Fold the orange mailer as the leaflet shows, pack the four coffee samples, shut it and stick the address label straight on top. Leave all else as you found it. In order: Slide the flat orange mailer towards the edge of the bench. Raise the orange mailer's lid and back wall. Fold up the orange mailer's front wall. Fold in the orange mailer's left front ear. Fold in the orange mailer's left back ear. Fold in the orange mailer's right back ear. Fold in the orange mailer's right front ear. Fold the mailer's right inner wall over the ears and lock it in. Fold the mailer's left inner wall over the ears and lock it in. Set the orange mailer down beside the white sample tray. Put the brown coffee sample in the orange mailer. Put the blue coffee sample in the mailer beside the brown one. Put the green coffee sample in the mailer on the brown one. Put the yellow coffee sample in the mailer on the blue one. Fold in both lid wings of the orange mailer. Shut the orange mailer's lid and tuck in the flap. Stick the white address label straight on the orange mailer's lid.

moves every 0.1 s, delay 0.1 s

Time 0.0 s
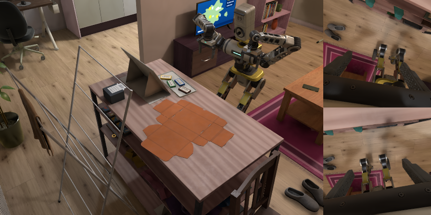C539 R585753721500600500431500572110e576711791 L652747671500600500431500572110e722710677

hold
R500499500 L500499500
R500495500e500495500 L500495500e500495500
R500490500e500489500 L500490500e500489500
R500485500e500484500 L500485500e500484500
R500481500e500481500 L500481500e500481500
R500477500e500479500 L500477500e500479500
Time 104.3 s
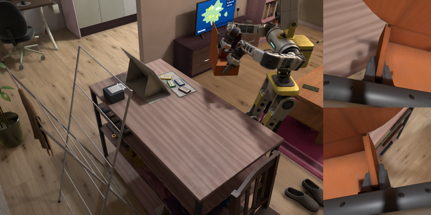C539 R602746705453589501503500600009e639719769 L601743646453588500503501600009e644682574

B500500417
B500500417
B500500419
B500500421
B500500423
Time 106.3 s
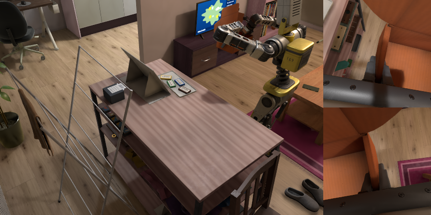C539 R660746775469588535575500566009e737719791 L617743735468588535575501567009e594682658

L501500501 B514500500
B520500500
B525500500
R499501500 B530500500
B536500500
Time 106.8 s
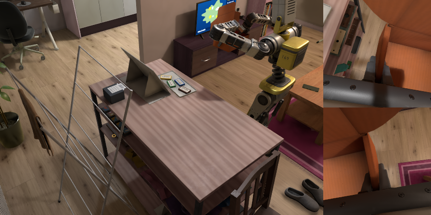C539 R654746782469588535575500566009e731719797 L611743742468588535574501567009e589682664

B541500500
B545500500
B549500500
B554500501
B558500501
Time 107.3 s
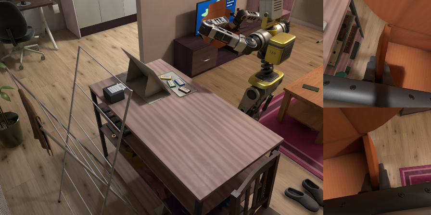C539 R635745803469588535575500566009e711719819 L592743763468588535574501567009e569682686

B561500500
B564500500
B566500500
B568500500
B570500500
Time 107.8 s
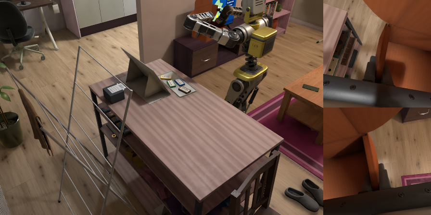C539 R614746826469588535575500566009e693719840 L571743786468588534574501567009e551682707

B572500501
B573500501
B573500500
B573500500
B573500500
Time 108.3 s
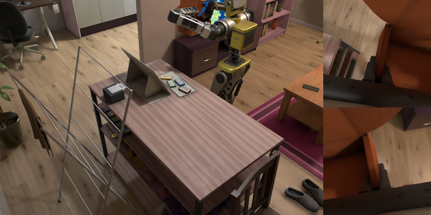C539 R587746856469588535575500567009e666719869 L544743816468588534574501567009e524682736

B572500500
B570500500
B568500501
B565500501
B563500500
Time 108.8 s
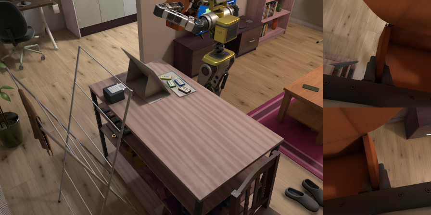C539 R559746887469589534575500567009e635719904 L516743847468588534574501567009e493682770

B560500500
B556500500
B552500500
B548500500
B543500500
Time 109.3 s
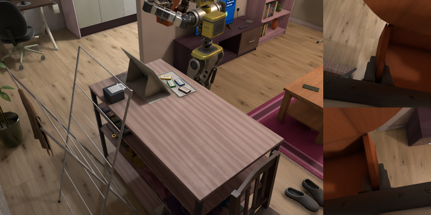C539 R540746908469589535575500567009e618719922 L497743868468588534574501567009e476682789

B539500500
B534500501
B528500501
B522500500
B517500500
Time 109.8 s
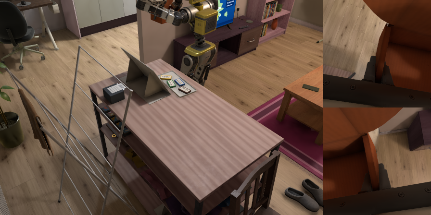C539 R527746922469589534574500567009e604719938 L484744882468588534574501567009e463682804

B512500500
B506500500
B502500502
B500500507
B499500514
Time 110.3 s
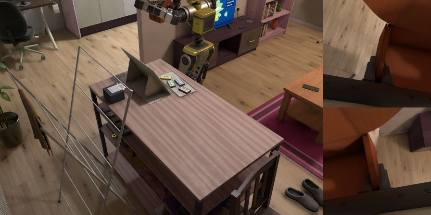C539 R524746925468588534574500567009e600719942 L481743885467588534574501568009e459682808

B500500521
B500500528
B500500535
R498501499 B500500542
B501500548
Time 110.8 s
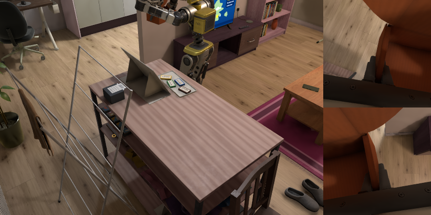C539 R514746919465588531567500574009e590719943 L476743874464588531566501575009e461682797

L501500500 B501500554
B500500559
B500500563
B500500568
L501499501 B500500572
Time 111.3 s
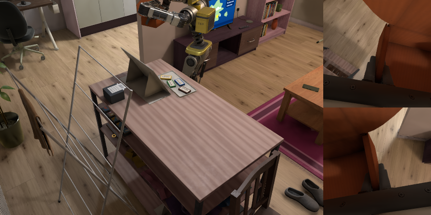C539 R494746902459588523549500587009e563719943 L467743850458588522548501588009e469682773

B500500575
B500500578
B500500580
R499501499501500500500 B500500582
B500500583
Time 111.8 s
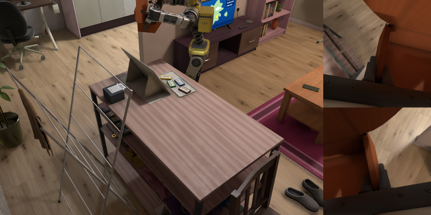C539 R472746871454588508518500598009e522719931 L463743813453588507517501598009e493682738

B500500583
B500500583
B500500582
B500500581
B500500578
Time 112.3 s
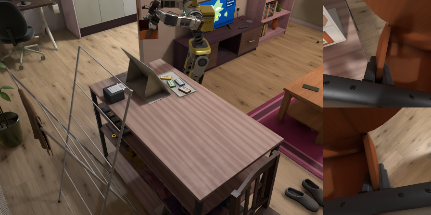C539 R463746839453588495489500599009e497719913 L471743781453588494489501599009e517682719

R500501499501501500500 B500500576
B500500572
B500500569
R500501500 B500500564
B500500560
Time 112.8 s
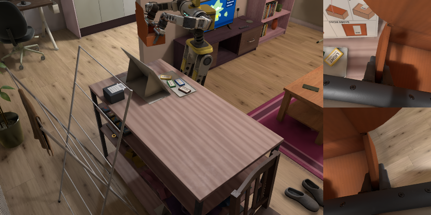C539 R463746807457588482462500593009e474719887 L486743753457588481462501592009e548682706

B500500554
B500500548
B500500542
B500500537
R500501500 L499500502 B500500530
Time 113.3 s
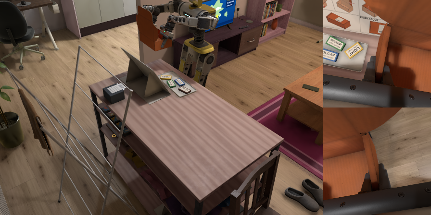C539 R468746784461588474444500583009e462719862 L502743736461588473444501583009e575682703

B500500523
B500500515
R500500500 L498499502 B500500508
hold
R500501500
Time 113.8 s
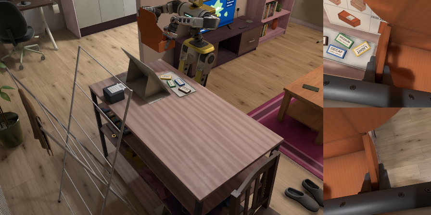C539 R470746779463588472440500580009e461719856 L506743733463588471440501580009e581682703

hold
hold
hold
R498514498501501500500 L497513500
R495528497 L493527498
R492537496 L490536497500501501500
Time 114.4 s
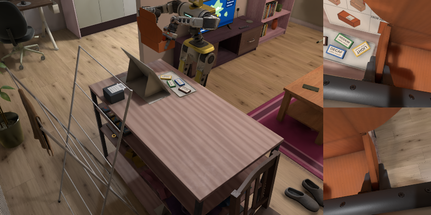C539 R470748779463588472440500580009e461720857 L506745733463588471440501580009e580683703

R492540496501502501500 L489539496
R492542497 L489540496e486519500
R492543497 L490541496e486519501
R492543497 L490541496e487522501
R492543497501501500500 L490541496500500500500e488524501
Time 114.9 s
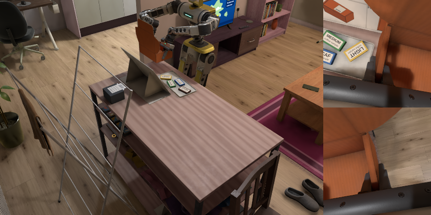C539 R465771777462588472442500581009e464732860 L500769730462588471441501581009e572697702

R493543496 L491541495e487523503
R495541497501501501500 L493540496500500501500e488523504
R498534498 L496533497
R499526498 L498525497
R500519499 L500517498
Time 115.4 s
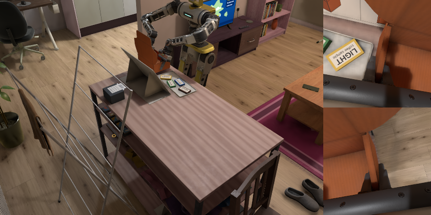C539 R462790775462588473443500582009e466738860 L496788728462588472442501582009e568706703

R500512500 L500510499
R500506500 L500504500
hold
hold
R500503501 L499500500
R500503501501500500519 L499502500499499500511
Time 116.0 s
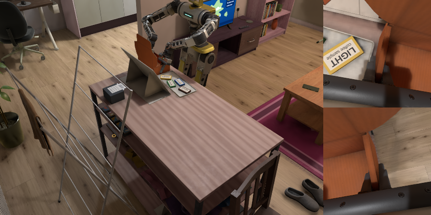C539 R462796775462588473443500582009e467741860 L496793727462588472442501582009e567710704

hold
R500503500
hold
hold
hold
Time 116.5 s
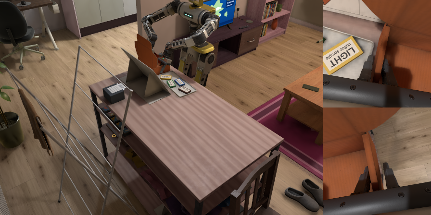C539 R462796775462589474443500582028e467741860 L496794727462588471442501581020e567710704

R500500501 L501498501501500499500
R504489503502500497500 L505488503503500497500
R508476506504500494500 L509477506505500494500
R510467507505500493500e492483498 L511472508506500492500e505477498
R511467508506500492500e492482496 L511472508506500492500e504477499
R510467507506500492500e493484496 L511472508505500492500
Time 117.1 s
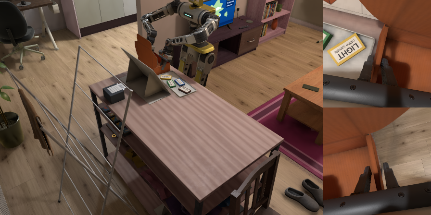C539 R466785778471593480442500582028e465734859 L500784730470593478442500581020e569702703

R509468508505499493522 L512473506505500492500
R505473516502492496500 L516479492505500493500
R500478524498485501500 L520486476504501494540
R497479531495480503500 L525488466504501494540
R496476534494477504500 L528487462504501493540
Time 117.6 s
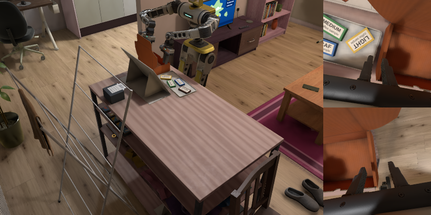C539 R468772785479596481433500574050e463729865 L508773727481597486442501582025e577697700

R496475536495476504500 L530487460505502493514e537495493
R497476535495477504500 L530486460504502493500
R497480529495480503500 L530486460504502493500
R498486522497485502500 L529487461504502493500
R498492511499492501500 L524489467503501494500
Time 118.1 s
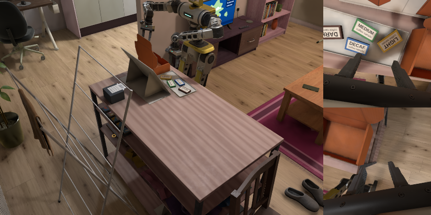C539 R466758805485591462408501538050e471717898 L525765704495600496445501584070e600696697

R499498503 L517492476502501496500
R499500500500500500500 L509496487501501498500
hold
hold
hold
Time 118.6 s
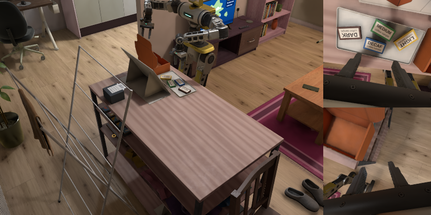C539 R466757806486591460406500534050e472716900 L532762695499600499447501585070e604696697

hold
hold
R500500501
hold
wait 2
L504508490500512500491
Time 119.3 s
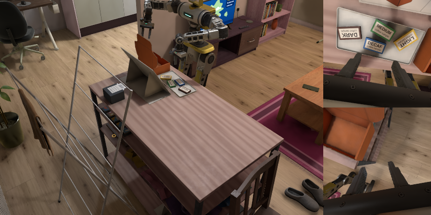C539 R466757807486591461406500534050e472716900 L532762695499600499446501584070e603696697

L508516480501526499500e506504500
L512522474501534499500
L512524472500538500500
L513526470500540500500
L513525470500541500500
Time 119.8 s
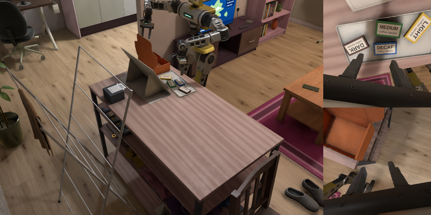C539 R466757807486591461406500534050e472716900 L536771685500600500491500600061e606700696

L513525470500541500500e500510499
L513525471500539500500e497508499
L510521476500533500500
R500500500 L507515483500525500500
L504507491499514500500
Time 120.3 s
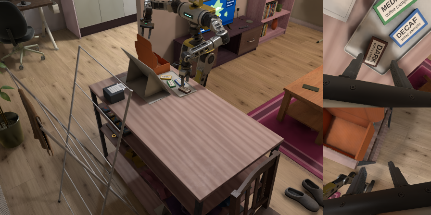C539 R466757806486591461406500534050e472716900 L543784669500600501558499581061e605705696

hold
L500500500
hold
L499502500
L497512503
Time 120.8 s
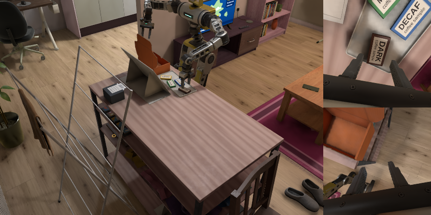C539 R466756807486591461406500534050e472716900 L544786667500600500568500574061e605706696

L495522505501499500500
L496523504
L499517502
L500509501
hold
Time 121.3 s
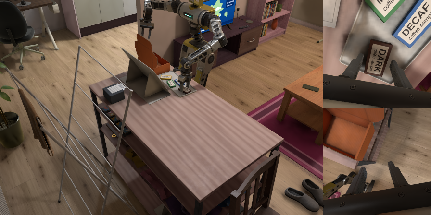C539 R466756806486591461406500534050e472716900 L542795669500600501567499574061e602710696

hold
L500499499499500500497
L500500499499500500496
L500500500500500500500
L500500500500500500497
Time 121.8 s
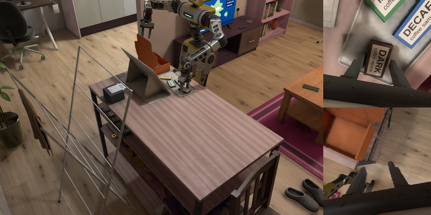C539 R466756807486591461406500534050e472716900 L542796668500600500567500574057e602710696

hold
L500500500500500500497
hold
L500500500500500500497
hold
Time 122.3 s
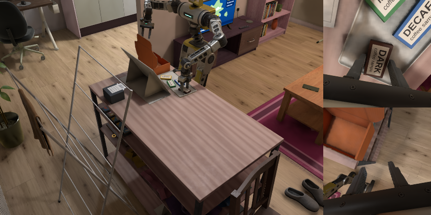C539 R466756807486591461406500534050e472716900 L542796669500600500567500574048e602710696

L500500500500500500497
hold
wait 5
L498483505
Re500500500 L494467512e506484500
L486468527500502500500e500482500
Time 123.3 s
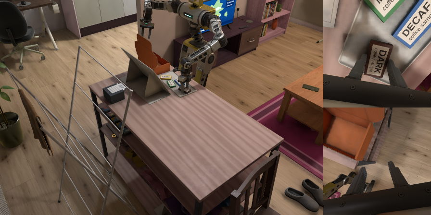C539 R466756806486591461406500534050e472716900 L542791670500600500567500574046e603707696

L479478541500503500500
L474485549500503500500
L473488551501503500500
L473489551501503500500
L473490551500503500500e471491503
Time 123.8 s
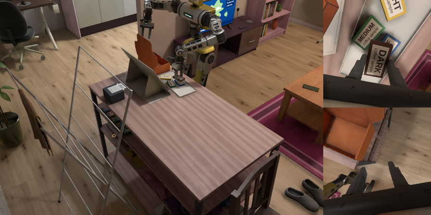C539 R466756807486591461406500534050e472716900 L531781691500600500571500571046e599703696

L473489551500504500500
L473489551501504500500
L473489550501503500500
L473490550500503500500
L471492550500503500500e459492515
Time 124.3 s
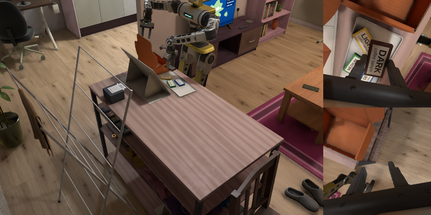C539 R466756807486591461406500534050e472716900 L516775719500600500575500566046e582699699

L468494548501503500500
L465496546501504500500
L464498546500504500500
L464499545500503500500e457501531
L464500545500503501500e460501534
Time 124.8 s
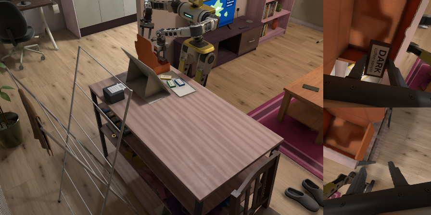C539 R466756806486591461406500534050e472716900 L496772747501600500579499561046e553698714

L464505543500503501500
L467515540500503500500
L478533526
L490547512e489527516
L497546502e496524508
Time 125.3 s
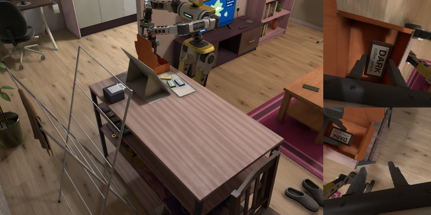C539 R466757807486591461406500534050e472716900 L481779766501600500582499557046e539705729

L499536500e497520506
L500522500
L501511500
hold
L500501499500500500513
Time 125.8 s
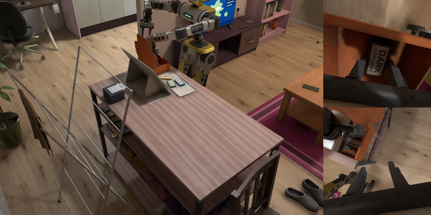C539 R466756807486591461406500534050e472716900 L480795767501600500582499557046e537714732

hold
L500500500
hold
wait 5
L500499500
hold
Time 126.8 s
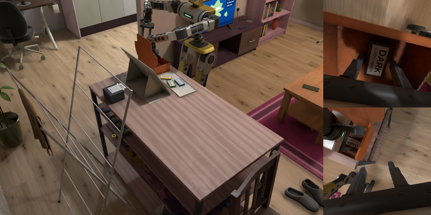C539 R466756807486591461406500534050e472716900 L480796767501600500582499557059e537714732

hold
hold
L500481500
L501461498
L508452490e510469484
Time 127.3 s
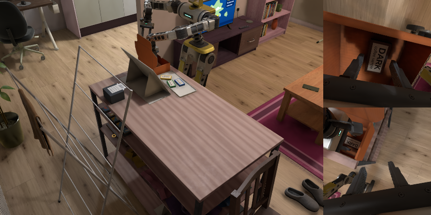C539 R466757806486591461406500534050e472716900 L480790767501600500582500557059e537713731

L516455479501501500500e519468475
L525471466501502500500
L533489456500503500500
L536497451500503500500
L537500450500503499500e543495467
